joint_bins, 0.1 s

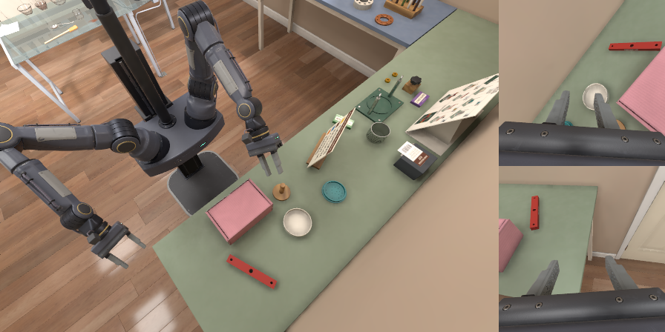R joints 103 35 77 117 -34 12 147, 457 -419 178, 75 16 -64, 21 -98 0, 71. L joints -49 26 -47 103 43 11 83, 596 120 310, 76 -21 -61, -62 -53 -58, 37. Torso joints 569. Base. Camera 834 -150 1028, -38 27 -88, 66 75 -5

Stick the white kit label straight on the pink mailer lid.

128 128 128 128 128 128 128 164 128 128 128 128 128 128 128 86 128 132 136 129
